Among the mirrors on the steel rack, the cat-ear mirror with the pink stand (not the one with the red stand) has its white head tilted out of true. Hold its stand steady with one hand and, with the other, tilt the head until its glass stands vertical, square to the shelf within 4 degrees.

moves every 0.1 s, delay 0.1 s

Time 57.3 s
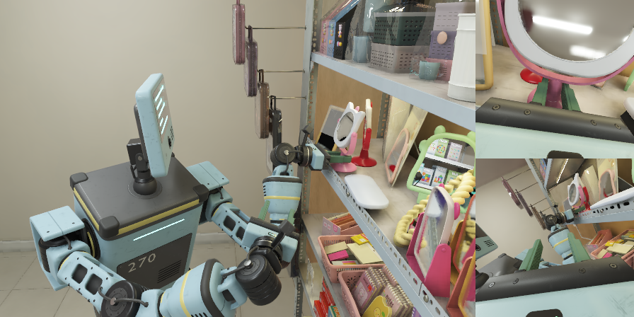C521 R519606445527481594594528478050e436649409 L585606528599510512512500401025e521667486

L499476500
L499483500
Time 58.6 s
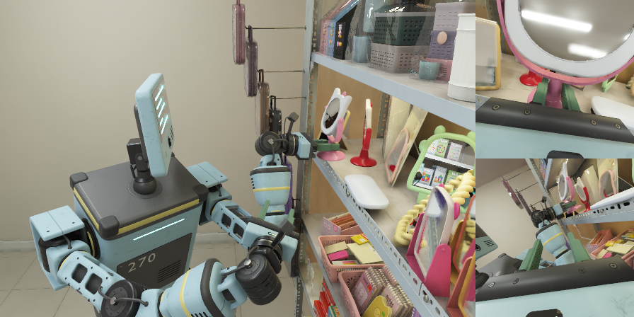C521 R519606445527481594594528478050e436649409 L570595519599507513513500401025e516662480

L461520474
L465525472500501499500e480534499
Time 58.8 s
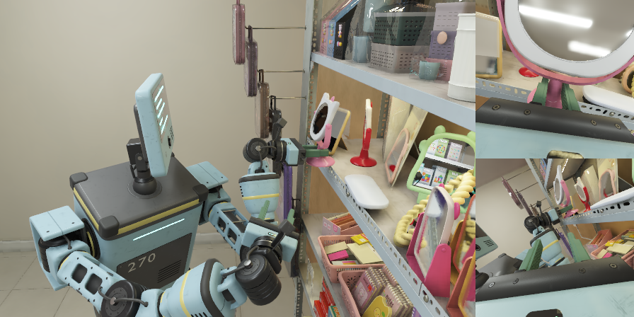C521 R519606445527481594594528478050e436649409 L561598513599506512512500401025e509666477

L470530470500502499500e488540508
L477534468500503500500e483543510
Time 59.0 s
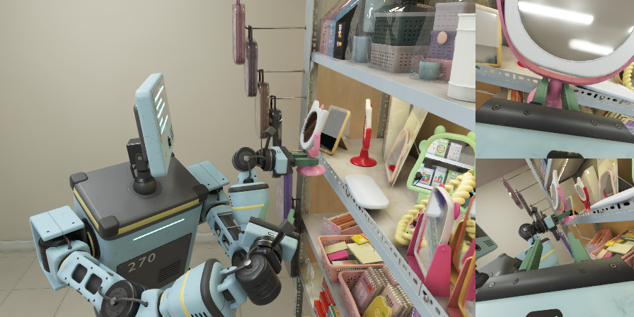C521 R519606445527481594594528478050e436649409 L553603507599505512512499401025e504673476

L482535465500504500500e475543510
L484536464501505500500e473543513
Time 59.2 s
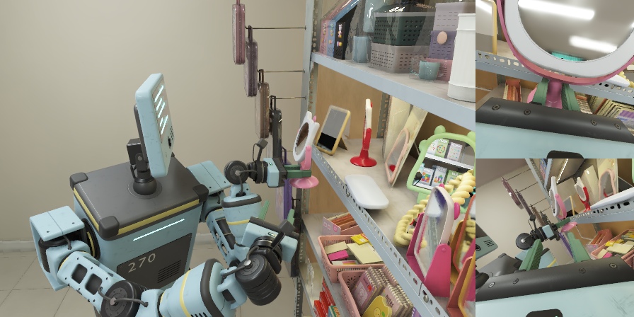C521 R519606445527481594594528478050e435649409 L548610500599505510510499400025e501683478

L484536464501505500500e474542516
L483535464501506499500
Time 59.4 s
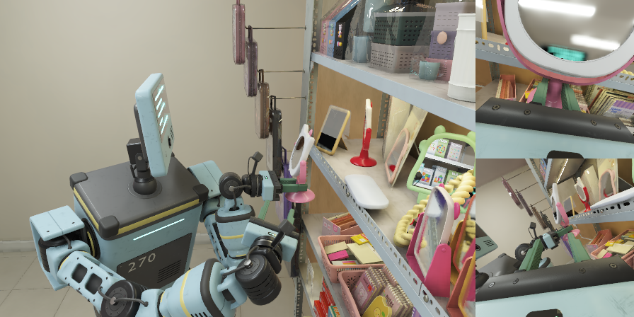C521 R519606444527481594594528478050e435649409 L544618492600504506506500400025e495692481

L481534465501508498500e485536524
L477532468501508498500e496530526
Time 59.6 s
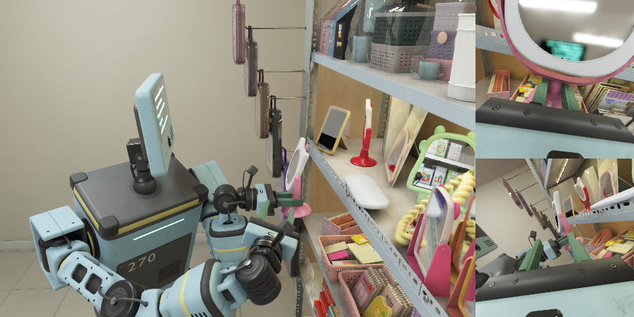C521 R519606445527481594594528478050e435649409 L541626484600503502502500400025e489701485

L476528472501508498500e493524523
L481520479500507499500e490517516
